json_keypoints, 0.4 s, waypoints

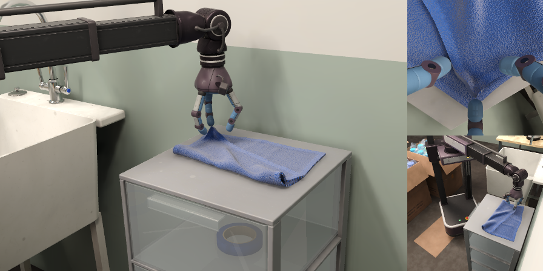R 767 278 937, 0 0 -100, -90 43 0, 56, tips 0 -36 147, 31 18 147, -31 18 147. Camera 568 -897 1354, 13 93 -35, 99 -16 -4
{"arm": {"points": [767.0, 277.8, 1057.0, 801.2, 261.4, 937.0, 732.3, 293.9, 937.1], "thumb": [0.0, -36.3, 146.7], "index": [31.3, 18.1, 146.6], "middle": [-30.9, 18.2, 146.7]}}

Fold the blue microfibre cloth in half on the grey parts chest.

{"arm": {"points": [764.5, 251.1, 1060.1, 802.5, 260.7, 940.5, 734.1, 293.2, 945.5], "thumb": [0.0, -36.1, 146.7], "index": [30.9, 18.1, 146.6], "middle": [-31.1, 18.1, 146.6]}}
